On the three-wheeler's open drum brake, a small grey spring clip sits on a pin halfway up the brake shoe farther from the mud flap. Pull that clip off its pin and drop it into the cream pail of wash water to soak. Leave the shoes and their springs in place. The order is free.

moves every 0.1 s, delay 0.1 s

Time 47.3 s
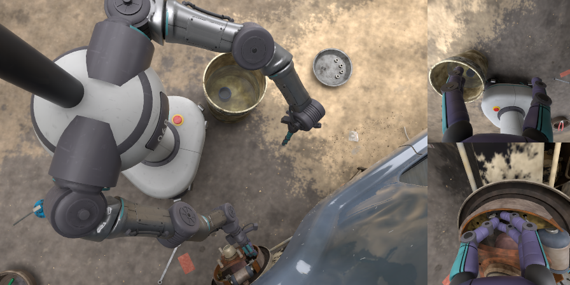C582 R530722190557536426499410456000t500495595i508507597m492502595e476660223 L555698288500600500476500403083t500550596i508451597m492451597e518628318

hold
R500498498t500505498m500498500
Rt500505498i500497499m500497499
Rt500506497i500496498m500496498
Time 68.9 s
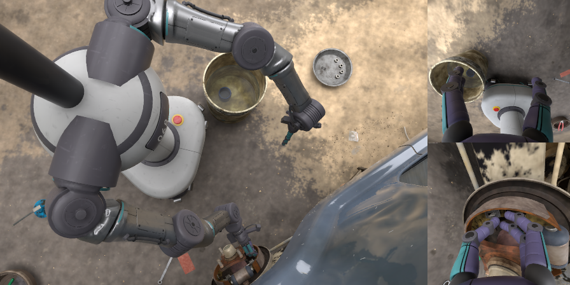C582 R530722191550545426498415448001t500496596i508513597m492505597e479656219 L555698288500600500476500403083t500550596i508451597m492451597e518628318

Rt500505497i500494498m500496498
Rt500505497m500496498
hold
Rt500502499i500499500m500498499
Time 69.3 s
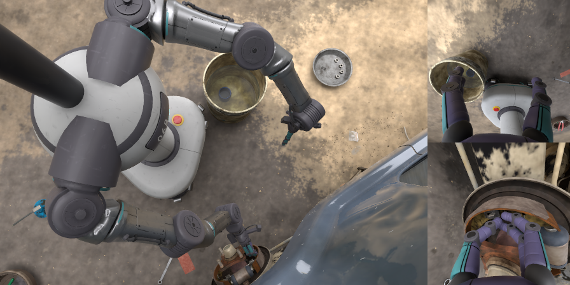C582 R530722191549545425499415447000t500499595i508509595m492503596e479655219 L555698288500600500476500403083t500550596i508451597m492451597e518628318

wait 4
R501501500503500500500
R502502500506501501500
R502501499506501502500
R501501499505501501500
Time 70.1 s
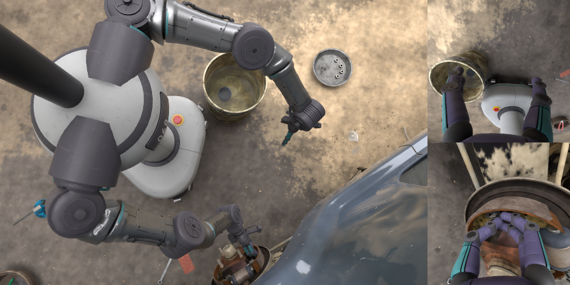C582 R530722191548549427499417444000t500499595i508508595m492504596e479655218 L555698288500600500476500403083t500550596i508451597m492451597e518628318

R501500499
R501500499
R501500498
hold
